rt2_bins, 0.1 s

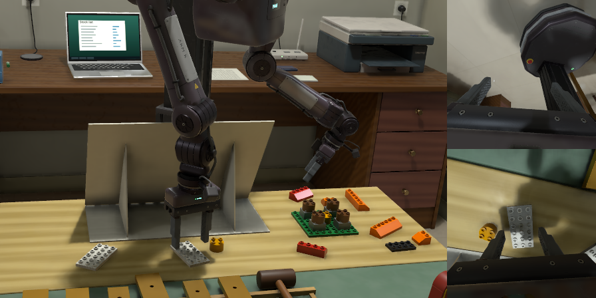R 133 -501 780, 0 0 -100, -61 -79 0, 60. L 185 349 644, -46 -19 -87, 20 -97 10, 110. Base. Camera 642 -1711 1472, -33 88 -34, 93 37 6

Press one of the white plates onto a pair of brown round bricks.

0 128 128 123 128 128 128 115 128 128 128 128 128 128 0 128 128 128
